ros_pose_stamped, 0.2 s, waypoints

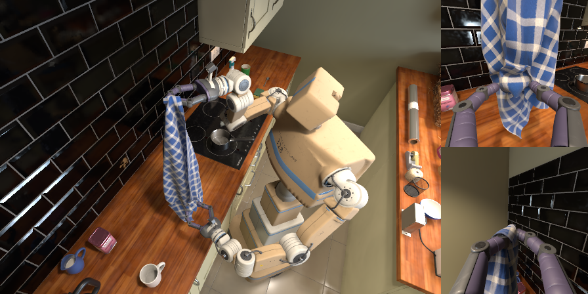R 559 -49 1715, 97 21 10, 21 -98 0, 0, tips 0 -4 146, 0 7 147. L 550 44 1179, 37 -93 -6, -93 -37 1, 50, tips 0 33 146, 0 -33 146. Camera 625 515 2165, -24 -60 -77, -94 34 3
right_pose: {position: {x: 0.5590, y: -0.0486, z: 1.7149}, orientation: {x: -0.667, y: -0.071, z: -0.738, w: 0.077}}
right_gripper: {position: 0.0000}
right_thumb: {thumb_x: 0.0000, thumb_y: -0.0041, thumb_z: 0.1455}
right_index: {index_x: 0.0000, index_y: 0.0065, index_z: 0.1474}
left_pose: {position: {x: 0.5501, y: 0.0435, z: 1.1789}, orientation: {x: 0.605, y: -0.408, z: 0.564, w: 0.386}}
left_gripper: {position: 0.0495}
left_thumb: {thumb_x: 0.0000, thumb_y: 0.0331, thumb_z: 0.1458}
left_index: {index_x: 0.0000, index_y: -0.0330, index_z: 0.1462}

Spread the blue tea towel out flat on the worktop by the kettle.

right_pose: {position: {x: 0.5593, y: -0.0489, z: 1.7143}, orientation: {x: -0.666, y: -0.069, z: -0.740, w: 0.072}}
right_thumb: {thumb_x: 0.0000, thumb_y: 0.0201, thumb_z: 0.1305}
right_index: {index_x: 0.0000, index_y: -0.0318, index_z: 0.1203}
left_pose: {position: {x: 0.5541, y: 0.0350, z: 1.1750}, orientation: {x: 0.605, y: -0.408, z: 0.565, w: 0.385}}
left_gripper: {position: 0.0427}
left_thumb: {thumb_x: 0.0000, thumb_y: 0.0281, thumb_z: 0.1458}
left_index: {index_x: 0.0000, index_y: -0.0290, index_z: 0.1462}
